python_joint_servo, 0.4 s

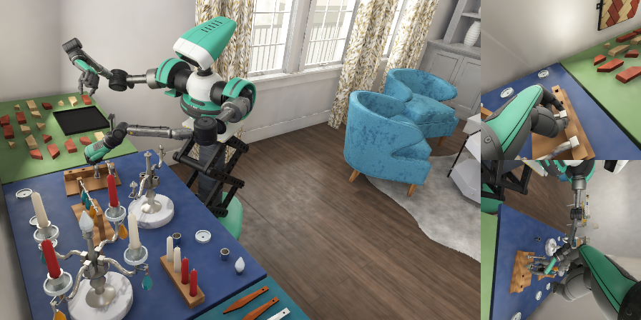R joints 66 62 -15 94 117 -97 -93, 499 -301 319, 58 27 -77, -40 92 2, 14, tips 15 26 124, 15 67 126, 6 43 74, -10 41 66, -21 39 59. L joints 92 10 -87 67 80 -45 38, 602 -149 82, -18 -36 -92, -89 46 0, 2, tips 14 -35 124, 17 -59 125, 6 -44 68, -10 -40 60, -21 -39 53. Torso joints 201. Base. Camera 1303 982 891, -73 -43 -52, -56 83 9
right.servo_j([1.148, 1.090, -0.258, 1.636, 2.039, -1.691, -1.619])
right.gripper.move(0.014)
right.move_thumb(0.015, 0.026, 0.124)
right.move_index(0.015, 0.067, 0.126)
right.move_middle(0.006, 0.043, 0.074)
right.move_ring(-0.010, 0.041, 0.066)
right.move_little(-0.021, 0.039, 0.059)
left.servo_j([1.598, 0.168, -1.525, 1.170, 1.395, -0.780, 0.670])
left.gripper.move(0.002)
left.move_thumb(0.014, -0.035, 0.124)
left.move_index(0.017, -0.059, 0.125)
left.move_middle(0.006, -0.044, 0.068)
left.move_ring(-0.010, -0.040, 0.060)
left.move_little(-0.021, -0.039, 0.053)
torso.move(0.201)
base.move(0.000, 0.000, 0.000)

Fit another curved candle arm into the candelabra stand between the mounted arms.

right.servo_j([1.146, 1.091, -0.258, 1.637, 2.039, -1.690, -1.619])
right.move_thumb(0.014, 0.026, 0.124)
right.move_index(0.015, 0.066, 0.126)
right.move_middle(0.006, 0.044, 0.074)
left.servo_j([1.672, 0.189, -1.505, 1.200, 1.448, -0.839, 0.674])
left.gripper.move(0.000)
left.move_thumb(0.019, -0.062, 0.112)
left.move_index(0.021, -0.032, 0.112)
left.move_middle(0.006, -0.044, 0.063)
left.move_ring(-0.011, -0.042, 0.057)
left.move_little(-0.021, -0.041, 0.051)
